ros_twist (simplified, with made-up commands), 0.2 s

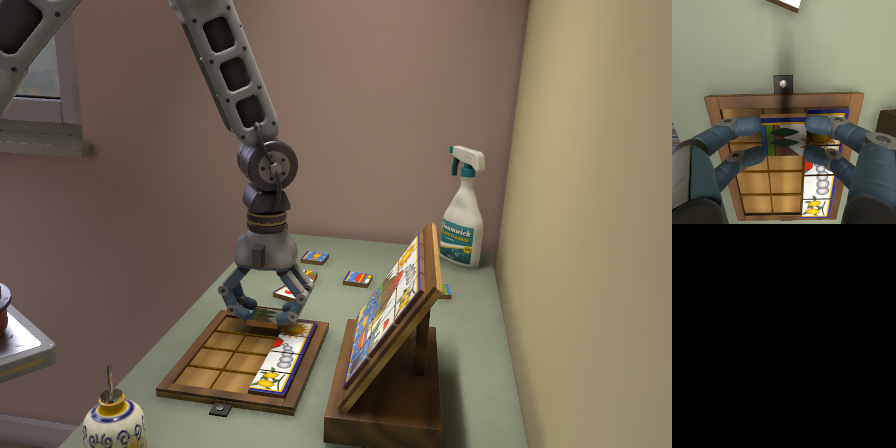R 697 -178 805, 0 0 -100, 56 -83 0, 42, tips 18 -30 131, 18 29 131, -18 29 131, -18 -29 131. Base. Camera 142 -841 1242, 69 65 -31, 69 -72 4

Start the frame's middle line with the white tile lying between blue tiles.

twist: {linear: {x: 0.003, y: -0.001, z: -0.016}, angular: {x: 0.00, y: 0.00, z: 0.00}}
gripper: {position: 0.028}
thumb: {thumb_x: 0.000, thumb_y: 0.000, thumb_z: 0.000}
index: {index_x: 0.000, index_y: 0.000, index_z: 0.000}
middle: {middle_x: 0.000, middle_y: 0.000, middle_z: 0.000}
ring: {ring_x: 0.000, ring_y: 0.000, ring_z: 0.000}
cmd_vel: {linear: {x: 0.000, y: 0.000}, angular: {z: 0.00}}
